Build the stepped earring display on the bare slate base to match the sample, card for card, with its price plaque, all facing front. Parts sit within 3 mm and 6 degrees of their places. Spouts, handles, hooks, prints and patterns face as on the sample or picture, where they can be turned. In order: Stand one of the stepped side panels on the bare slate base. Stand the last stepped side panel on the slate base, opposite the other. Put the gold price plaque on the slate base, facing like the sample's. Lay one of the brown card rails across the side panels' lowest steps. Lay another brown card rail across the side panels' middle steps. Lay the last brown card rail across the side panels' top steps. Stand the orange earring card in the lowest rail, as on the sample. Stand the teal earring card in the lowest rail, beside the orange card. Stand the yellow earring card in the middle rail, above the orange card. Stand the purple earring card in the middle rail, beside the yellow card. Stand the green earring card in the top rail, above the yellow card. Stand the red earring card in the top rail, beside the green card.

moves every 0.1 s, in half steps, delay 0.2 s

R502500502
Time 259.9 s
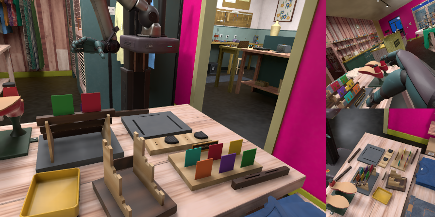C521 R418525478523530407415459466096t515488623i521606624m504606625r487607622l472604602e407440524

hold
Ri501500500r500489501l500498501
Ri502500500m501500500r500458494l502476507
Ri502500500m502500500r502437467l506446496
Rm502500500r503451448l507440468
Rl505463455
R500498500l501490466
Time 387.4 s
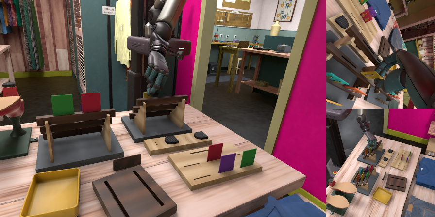C521 R488549422461590481541498409012t514534624i524560625m506561625r490542558l478540552e525425486

R497498505r500499505l500499504
R497496507
R495488507l501500502
R497476505
R497456505
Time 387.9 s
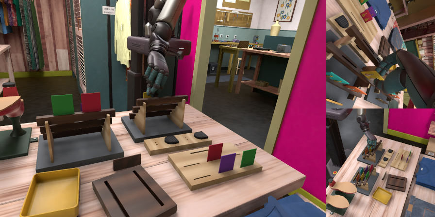C521 R488549423461590481541498409014t515533624i524561625m506561625r490540565l478539559e525425486

R498454502
R498466502
hold
hold
hold
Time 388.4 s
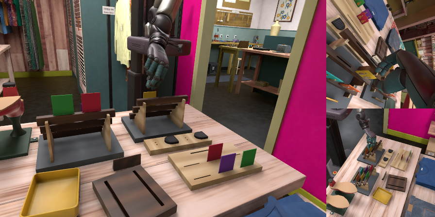C521 R488542423461590481541498409014t515533624i524561625m506561625r490540566l479539560e522419491

hold
hold
R512490486t500497500i500503500m500503500
R528484470
R554490441i500502500
R573504420500500498500
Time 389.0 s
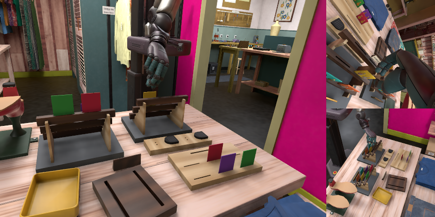C521 R488541423461590481540498409015t515532624i524562625m506562625r490540566l479539560e522418492

R587520406
R594528401
R594532401498498498500
R594534401
R594536401
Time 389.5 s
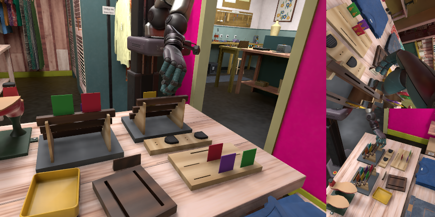C521 R503543406461590481541498409019t515530624i524564625m506564625r490540566l479539560e528424489

R594536401
R594536399498500498500
R592536401
R589536404
R584536411497498496500
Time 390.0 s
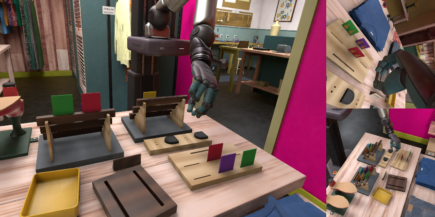C521 R523551385462590480541497409019t515530624i524564625m506564625r490540566l479539560e535440480

R571536423
R558536439
R538536460
R521532477
R507520491
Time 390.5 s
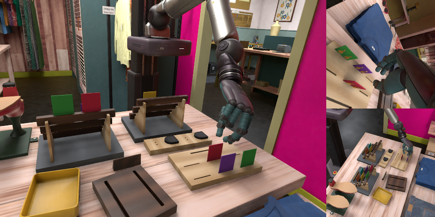C521 R541559367463591479541496409019t515530624i524564625m506564625r490540566l479539560e538458472

hold
hold
R498500502
hold
hold
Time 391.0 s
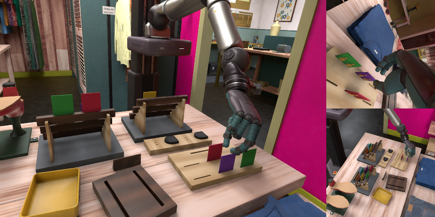C521 R544563364463591479542496409019t515530624i524564625m506564625r490540566l479539560e538464470

R498510500t500506500i500495500m500496500
R498522498
R498530498t500506500i500495500m500496500
R498530498t500505500i500494500m500496500
R498524500t500505500i500495500m500496500
R498514500t500505500i500494500m500496500
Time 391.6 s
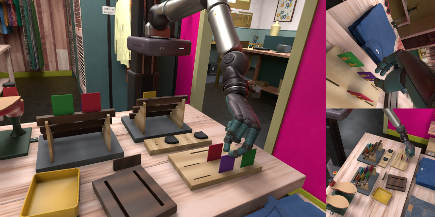C521 R544566364463591479542496409009t515535625i524559626m506560625r490540566l479539560e539467469

Rt500505500i500495500m500496501
R498502502t500501499i500499499m500496500
Rt500500499m500495500
Rt501507498i499496499m500499499
Rt501512497i499494499m500499498r500501498l500500498
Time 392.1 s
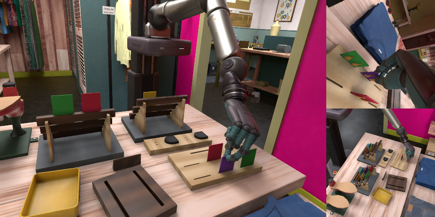C521 R544569363464591479542495409000t515539625i524553626m506554626r490540566l479539560e539469469

Rt502515496i498492498m500498498r500500497
R496494503m500495497l501500497
R496482503t502512496i498492497r500500497
R498470500r500500497l501501497
R498464500
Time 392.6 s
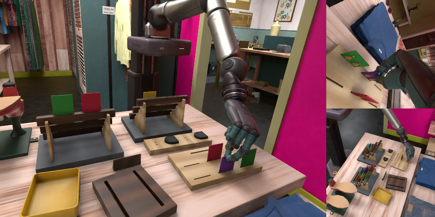C521 R544569363464591479542495409000t515542625i524553626m506555625r490540563l479539557e539469469

R498468500r500500497l500500498
Rl500500498
Rr499501497l500500498
hold
hold
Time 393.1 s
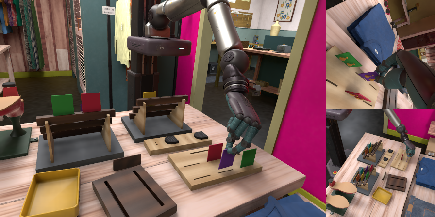C521 R544564363463591479542495409000t515541625i524553626m507555625r491540559l479539554e538465469

Rr500501499l500501499
hold
R500496502
Rr500501499l500501499
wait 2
R495476505
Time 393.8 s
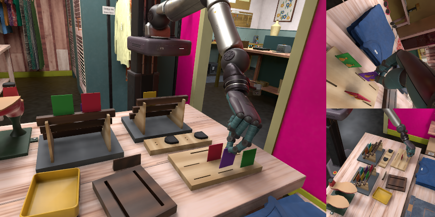C521 R544563363464591479542496409000t515541625i524553626m507555625r490542556l478541551e538465470

R492454511
R479432534
R466424558498502502500
R451424580
R445432595498502502500
R438442602498502500500
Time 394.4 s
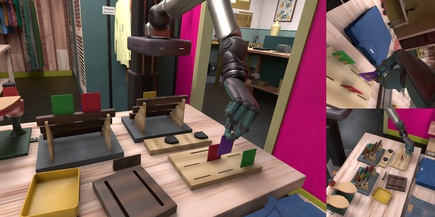C521 R541554368463590478542495409000t515541625i524553626m507555625r490542556l478541551e538454473

R437448606498502500500
R437452608498502500500
R437454608498502502500
R435454609498502502500
R435454609496502503500
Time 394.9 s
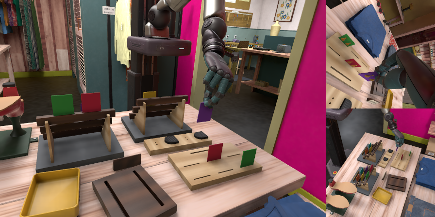C521 R529542388463590477541493409000t515541625i524553626m507555625r490542556l478541551e540435488

R435456609
R435460609498504500500e495450578
R433470609498504500500t503512495r499501500e497460571
R435486609e501472563
R444518595498502502500e515498532
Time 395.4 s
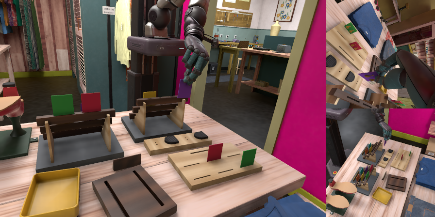C521 R516532411461589475540491409000t515541625i524553626m507555625r490542556l478541551e539422505

R455546576498502502500
R471566547
R483568525
R491558509
R495542505
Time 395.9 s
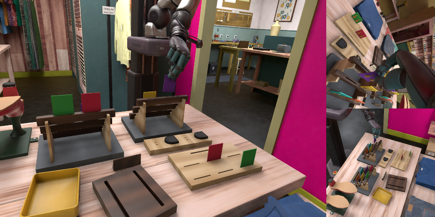C521 R505536429460588474538490408000t515541624i524552626m507554625r489543556l478541551e543422510

R496524503
hold
R498504500
hold
hold
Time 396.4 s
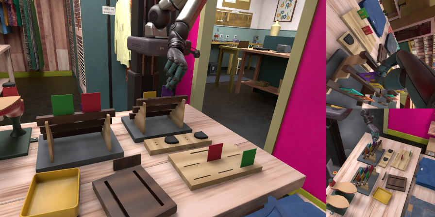C521 R504545431460588474538490408000t515541624i524552626m507554625r489543556l478541551e548430505

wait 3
R498502500498500498500
R496506499497500496500
R496508499
R496508501
R498510500
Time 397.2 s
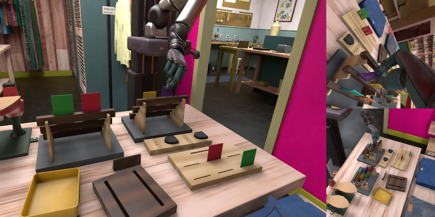C521 R504546430461588474538489408000t515541624i524552626m507554625r489543556l478541551e548431505

R498510502
R496510499506500497500
R493508495511500494500
R491506493511500492500
R491506495509500493500
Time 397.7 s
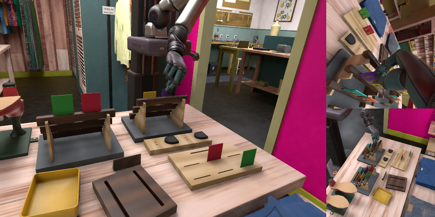C521 R504548430462589475538490408000t515541624i524552626m507554625r489543556l478541551e548432503

hold
hold
hold
hold
hold
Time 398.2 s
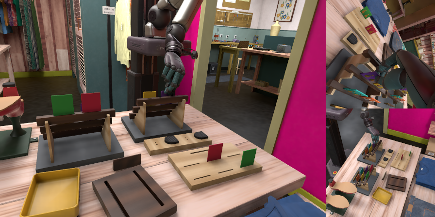C521 R503549429465591479538494408000t515541624i524552626m507554625r489543556l478541551e542429498

hold
hold
R496500501
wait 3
Rt502509497i499495498m499496498
Rt501503499i500498499m500499499
Rt500499500i500501500m500501500
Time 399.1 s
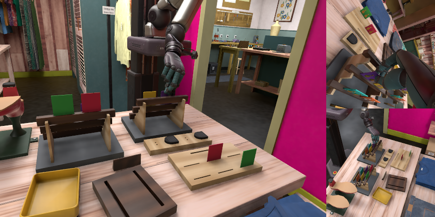C521 R503549429465591479538493408000t515541624i524552626m507554625r489543556l478541551e542429498

Rt500497500i500503500m500503500
Rt500495500i500505500m500505500
Rt500492500i499509499m500507500r500498503l500500503
Rt500495500i499507499m500503500r501497504l500499503
Ri499503500r500498506l501498506
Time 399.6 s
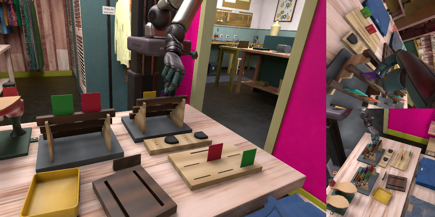C521 R503549429465591479538494408006t515537624i525557626m507559625r489543556l478541551e542429498

Rl501499504
R498498502l500500503
R497498505r500500502l500500502
R495492507r500500502
R495484507
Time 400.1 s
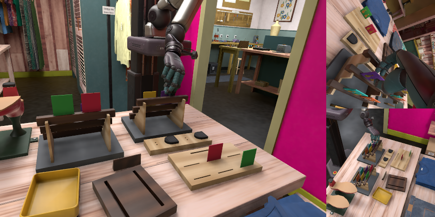C521 R503549429465591479538494408013t515533624i523561626m507561625r490540563l478540557e542429498

R497466505r500500502l501500501
R496454503
R496460503
Rl500499501
hold
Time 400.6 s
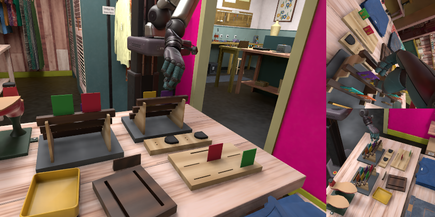C521 R503544430465591479538493408013t515533624i523561626m507561625r490540566l479540559e539424501

hold
hold
hold
R509486491t500497500i500503500m500503501
R522478474
R547484450m500503500
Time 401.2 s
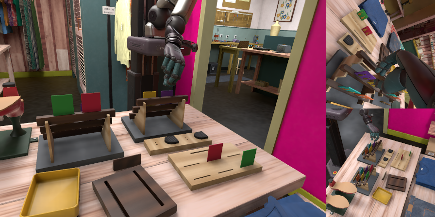C521 R502542430465591479538494408013t515533624i523561626m507561625r490540566l478539560e537422503

R565500432
R581516417
R584526413498500502500
R588530410497500505500
R588532412497498507500
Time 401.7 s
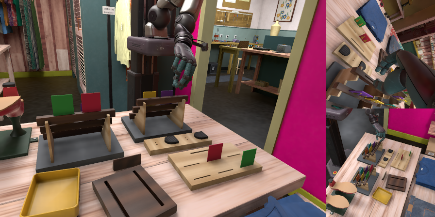C521 R513541420465591480538494408019t515530624i523564626m507564625r490540566l478539560e539423503

R590532412496498511500
R588532412496498513500
R590532410494498515500
R590532412492498515500
R590532412492498517500
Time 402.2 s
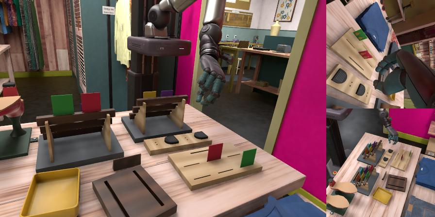C521 R532548401460589478538494408019t515530624i523564626m507564625r490540566l478539560e551440498

R588534412493498519500
R583534417492498517500
R576536424492498517500
R561534436494498513500
R549536450494498511500
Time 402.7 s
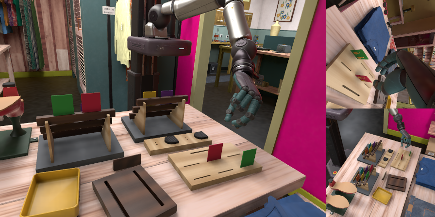C521 R550555382449582474540496408019t515530624i523564626m507564625r490540566l478539560e560463494

R532532469
R516530483
R507518495
R500510498500498500500
R498500500
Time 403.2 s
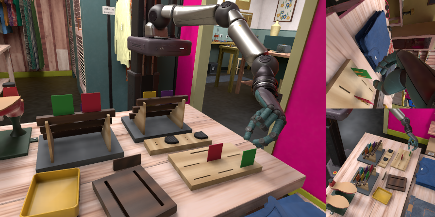C521 R560562372443577471541496409019t515530624i523564626m507564625r490540566l478539560e559481488

hold
hold
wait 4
R496496501
hold
hold
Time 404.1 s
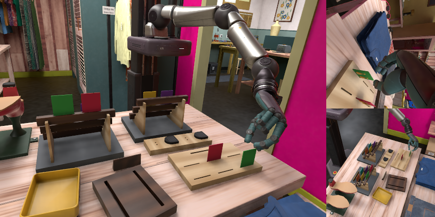C521 R561563371443576470542496409019t515530624i523564626m507564625r490540566l478539560e559482488

hold
R496512499t500505500i500494500m500495500
R496526499500502500500
R496536499t500505500i500494500m500495500
R498538500t500505500i500494500m500495500
R498528500t500504500i500494500m500495500
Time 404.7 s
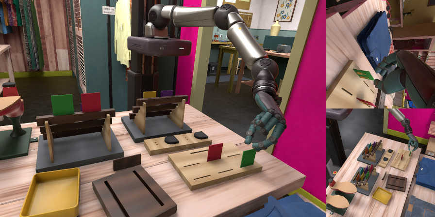C521 R560564371443576470541496409012t515533624i523560626m507561625r490540566l478539560e559483487

R498518502t500504500i500493499m500495500
Rt500505500m500495500
Rt500501500i500498500m500499500
R496502501t501505498i499497499m500499499r500500499l500500499
R496502501t502510496i499495498m499497498r500500497l501500497
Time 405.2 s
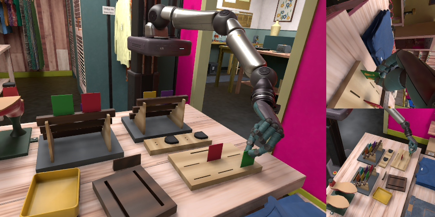C521 R561570371443576471541496409000t515538625i524552626m507554625r490540566l478539560e558488487

Rt502512495i498494497m499496497
Rt502511496r500500497l501501497
R496494501i498494498m500495498r500500497l501501497
R498482500
R498470500i499493498r500500497l500500498
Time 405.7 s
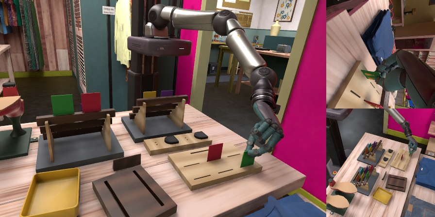C521 R560570371443576471541496409000t514540624i523552625m506553624r490540563l479539557e558488487

R498464502
R496468503r500501497l500500498
hold
hold
R498496500r500501498l500501499
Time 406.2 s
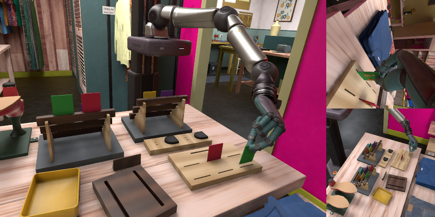C521 R560565371443576471541496409000t515540624i524551626m507553625r490540559l479540554e559484487

hold
hold
R492476503r500502499l500501499
R485454508
R463432524498500500500
R439426539
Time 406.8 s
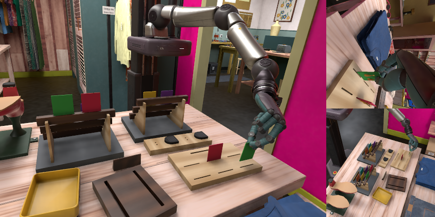C521 R560563371442576471541496409000t515540624i524551626m507553625r490543556l478541551e559483488

R417430555496500501500
R402438563
R395450568496500501500
R391454569496500501500
R391460571496500501500
